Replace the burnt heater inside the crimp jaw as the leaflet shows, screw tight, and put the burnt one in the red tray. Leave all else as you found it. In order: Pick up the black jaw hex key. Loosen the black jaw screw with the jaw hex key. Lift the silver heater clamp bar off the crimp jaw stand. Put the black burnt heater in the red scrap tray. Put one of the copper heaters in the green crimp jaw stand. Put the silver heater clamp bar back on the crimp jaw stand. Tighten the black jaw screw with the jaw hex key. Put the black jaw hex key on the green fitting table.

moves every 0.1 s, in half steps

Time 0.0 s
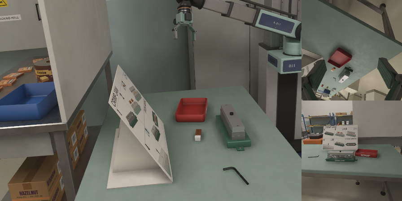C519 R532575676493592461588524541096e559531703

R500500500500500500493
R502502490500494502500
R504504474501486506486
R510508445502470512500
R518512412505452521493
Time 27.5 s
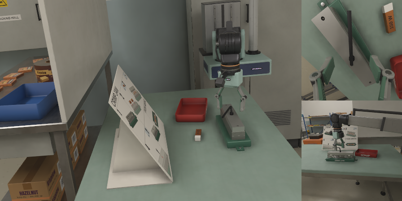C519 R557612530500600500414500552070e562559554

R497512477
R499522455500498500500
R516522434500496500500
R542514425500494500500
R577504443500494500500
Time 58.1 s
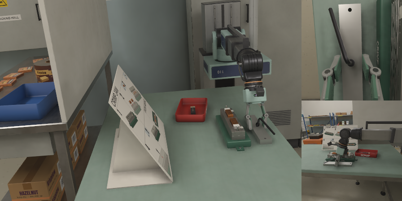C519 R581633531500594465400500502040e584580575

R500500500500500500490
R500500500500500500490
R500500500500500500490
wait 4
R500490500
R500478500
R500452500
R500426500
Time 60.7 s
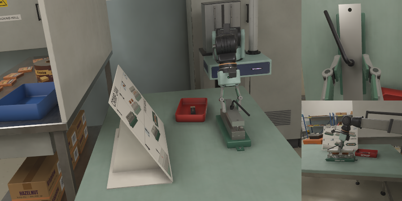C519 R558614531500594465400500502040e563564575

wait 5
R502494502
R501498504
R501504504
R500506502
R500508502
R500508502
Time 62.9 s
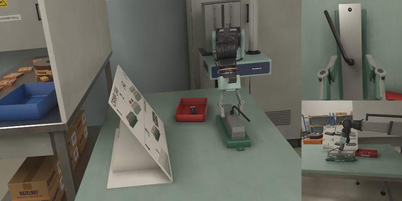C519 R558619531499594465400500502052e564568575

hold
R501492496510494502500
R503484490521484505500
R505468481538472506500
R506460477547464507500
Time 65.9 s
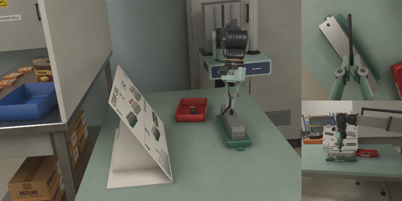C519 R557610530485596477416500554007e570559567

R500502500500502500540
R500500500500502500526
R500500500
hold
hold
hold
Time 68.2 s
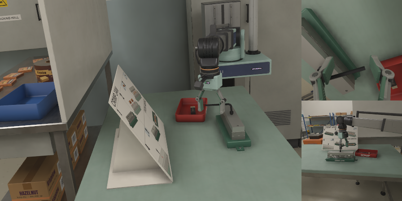C519 R540615537500600500415500552070e547561559

R561500580500494500500
R595500541
R602500483500496500500
R583500436500496500500
R537500402500494500500
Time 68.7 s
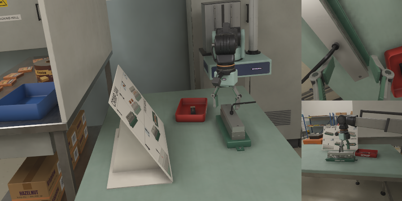C519 R557615539500600500413500549070e561562565

R486500393500494500500
R433500419500494500500
R401500459
R398500517500496500500
R417500564500496500500
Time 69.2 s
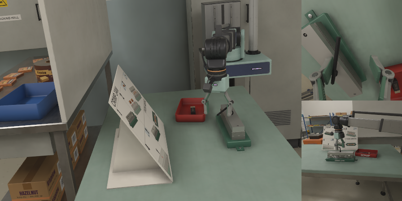C519 R543615529500600500411500546070e551561552

R465500596500494500500
R515500603500494500500
R567500575500494500500
R598500535
R601500477500496500500
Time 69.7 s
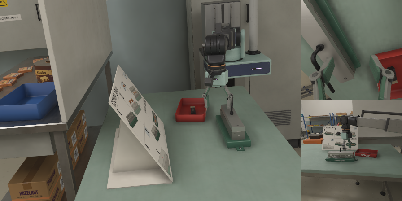C519 R550615544500600500409500542070e554562568

R579500431500496500500
R530500399500494500500
R480500394500494500500
R429500422500494500500
R400500465
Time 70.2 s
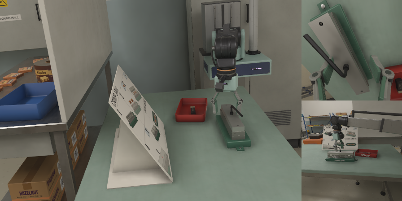C519 R551615527500600500408500539070e558561552

R399500523500496500500
R422500571500494500500
R471500599
R523500603500494500500
R572500572
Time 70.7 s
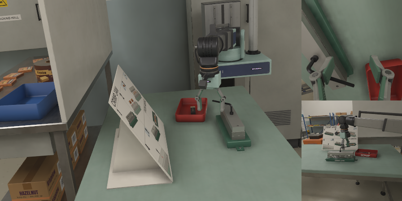C519 R542615541500600500407500536070e548561563

R601500528500494500500
R598500470
R574500424500494500500
R524500398
R474500395500494500500
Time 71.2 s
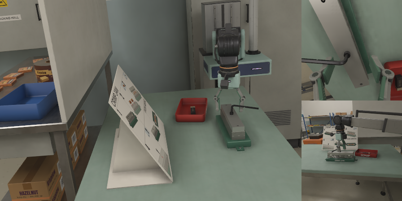C519 R556615532500600500405500532070e562561559

R424500428
R397500470500496500500
R402500530500496500500
R426500574500494500500
R479500600
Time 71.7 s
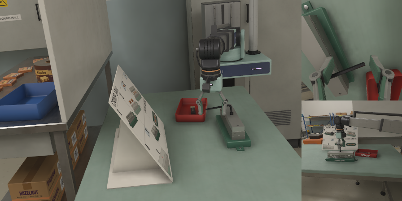C519 R539615532500600500404500529070e547561554

R529500602500494500500
R577500566
R602500522500494500500
R597500464
R573500422500494500500
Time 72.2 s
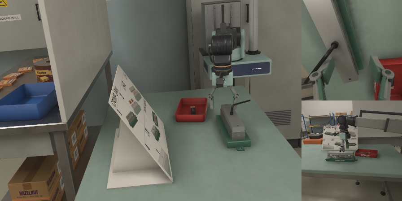C519 R554615539500600500403500526070e558562565

R527500403
R488500405500496500500
R461500427500496500500
R451500452
R455500475
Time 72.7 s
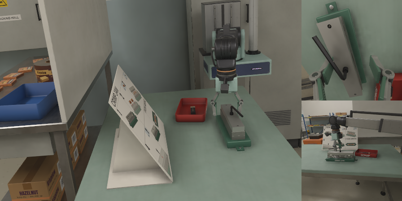C519 R552615524500600500403500523070e558561548

R464500486
hold
R484502498
hold
hold
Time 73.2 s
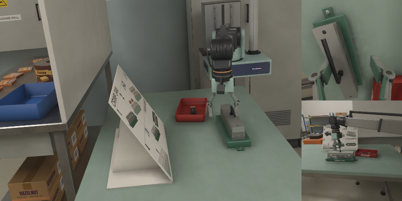C519 R549615523500600500402500522071e554561547

hold
hold
R497498491500502500468
R505494481500502500460
R516488464500502500460
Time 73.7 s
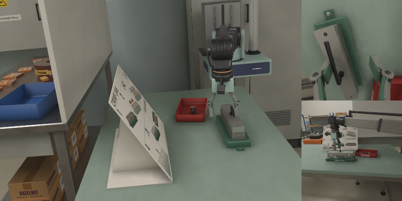C519 R549614521501600500402501522062e554561546

R525484453500500500460
R523484453500500502464
R518486462
R510490475
R506494487500500500484
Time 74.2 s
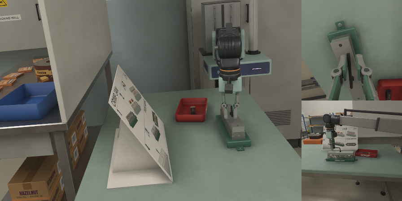C519 R553611513500600500402500522013e558558538

hold
hold
hold
R498498500500502500500
R494498501500510500500
R487498504500522500500
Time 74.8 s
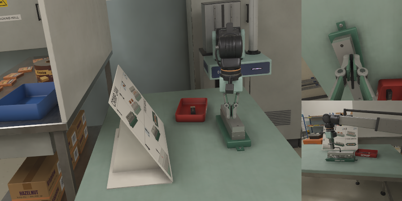C519 R554611513500600500403500523004e559558537

R476498509500540500500
R466500513500556500500
R460500520500570500500
R458500526502576500500
R459500530502578500500
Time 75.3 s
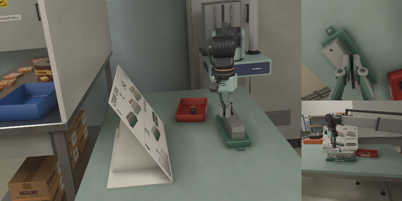C519 R548611516501600499416501555005e554558540

R462502537502578500500
R463502541502580500500
R467502546502580500500
R472502548502580500500
R476502553502580500500
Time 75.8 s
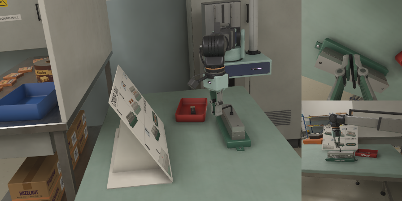C519 R542611522501600499454501589006e548558546

R481502556504582501500
R485502558504582501500
R493502562504582501500
R496502564504580501500
R504502565504580501500
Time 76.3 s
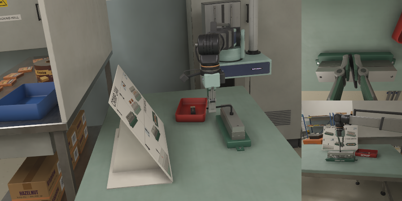C519 R540611530500600498505502600007e547558555

R509502562504576501500
R512502556504564499500
R511502546504550499500
R510502538504532499500
hold
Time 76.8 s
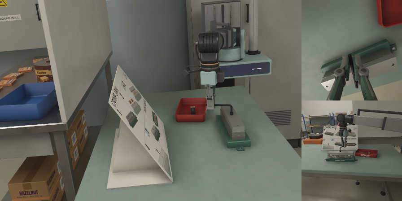C519 R541611536500600498543502590008e548558561

hold
hold
R507502523504506499500
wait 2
R505502519504498499500
R502502512504488499500
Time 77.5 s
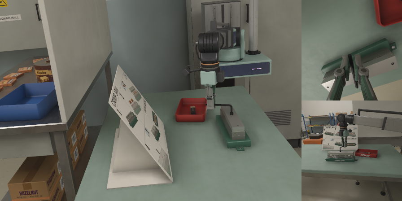C519 R541611537500600498544502590007e548558562

R499502504504474499500
R497502495504464501500
R496502489502464500500
R494502485502470500510
R496502489500480500500
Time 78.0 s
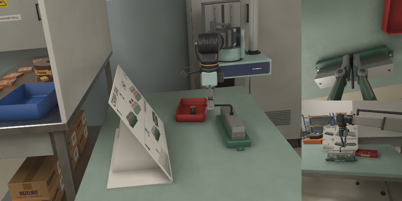C519 R540611535500600500522500598005e547558559

hold
hold
R502500498
R509498497501500506500
R517498496504500513500
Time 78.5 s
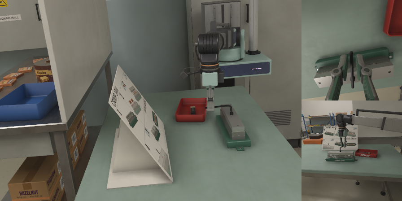C519 R540611534499600500519500598016e547558558

R531496493506500527500
R544496491508500538500
R554494490509500546500
R556494490509500548500
R548494491508500542500
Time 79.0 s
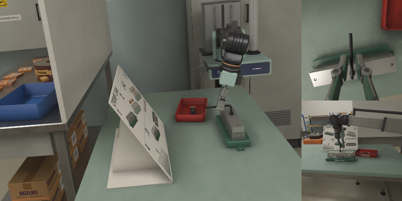C519 R550610533472596506519500598016e567559554

R535496493505500531500
R521496495503500519500
R510498498501500508484
hold
hold
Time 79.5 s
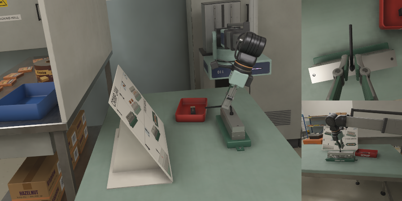C519 R553610532462592507519500598005e578561552

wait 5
R500498500
R500494500
R500490500
R500486500
R500486500
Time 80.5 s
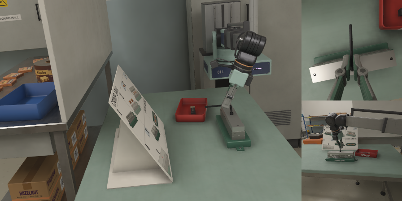C519 R553609532462592507519500598005e578560552

R500492500
hold
hold
hold
R500492498
R499484494500494498500
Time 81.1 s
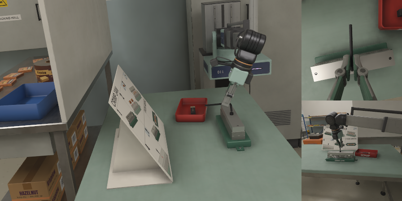C519 R553607532462592507519500598005e578559552

R495474477499480494500
R493472456498462488500
R489474429495440483500
R485480411491420480500
R483486398485408481500
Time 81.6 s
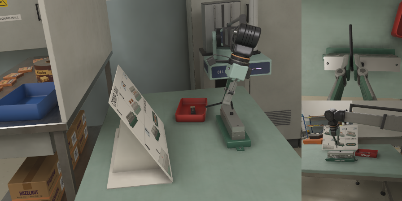C519 R552603522469595495491502600005e573553549

R482488392482402485500
R482490390479402493500
R483492388478402501500
R481496388482402513500
R479500386488402526500
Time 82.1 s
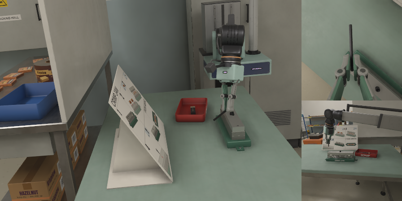C519 R548601500487594468430514570005e561552542

R477504383494402540500
R477508383501404549500
R475510383506406555500
R477514385507410558500
R481526400508422552500
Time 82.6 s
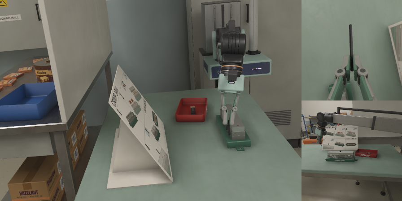C519 R543602476482589458402485511005e558555524

R484542419507436544500
R490564448504458529500
R494584473502478516500
R498596490
R500594498
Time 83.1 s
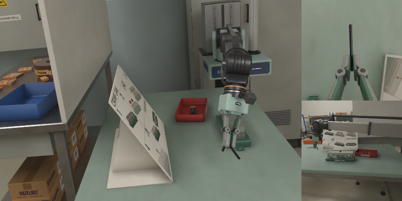C519 R541615465477586455408466481005e559568515

R500584500500498500500
R500566500500500498500
R504548503503500494500
R508530501504500488500
R512520502505500479500
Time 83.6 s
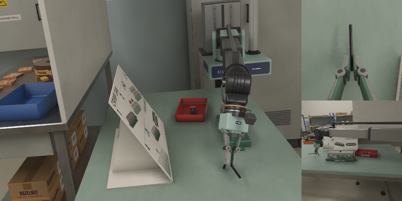C519 R542628465479587456407468481005e558579515

R514516504507500471500
R516518504507500465500
R518522503507500465500
R516526502507500465500
R514528502507500469500
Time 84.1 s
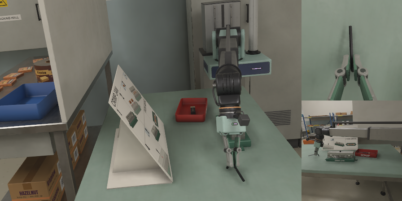C519 R544630466498591459403488480006e551579513

R510526502506500477500
R506520503504498484500
hold
R504518501503498496514
hold
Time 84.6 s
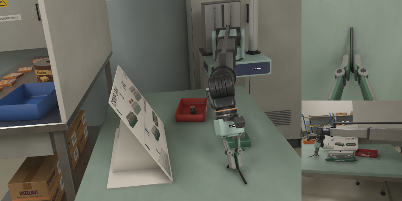C519 R546631467508592461402499480007e547580513

hold
hold
hold
hold
hold
R500490500
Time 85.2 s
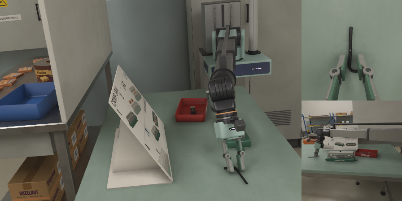C519 R546633466508592461402500479021e547582513

R500478500
R500456500
R500438502500500500513
R500418510
R503404521501502504525
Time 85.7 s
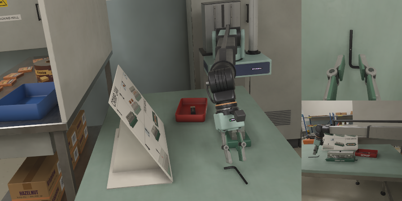C519 R546624467508592461402500479033e547574513

R508398540501502506500
R511400558502502510515
R515400577502502514500
R517404588502504516500
R517412586500504516500
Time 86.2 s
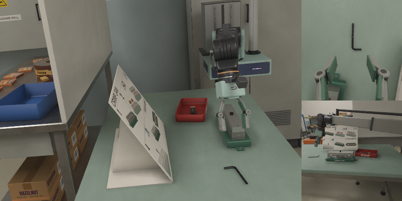C519 R548604478500593462402493481060e553555524

R514422579500504514500
R511442560500502510500
R507458544501502508500
R505478523
R502490510
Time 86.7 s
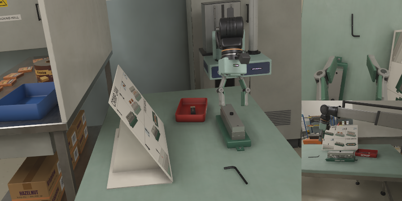C519 R550592491493592462403485483060e559545536

hold
hold
hold
hold
hold
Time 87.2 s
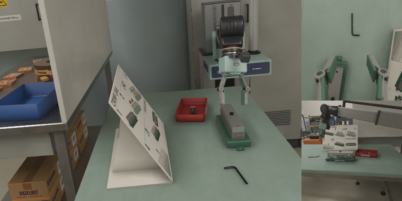C519 R550592491492592462403485483060e560544536

hold
hold
hold
hold
hold
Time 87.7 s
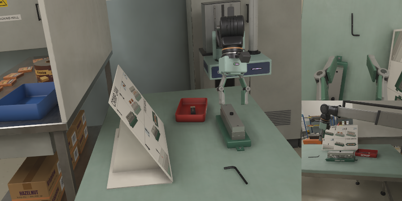C519 R550592491492592462403485483060e560544536

done
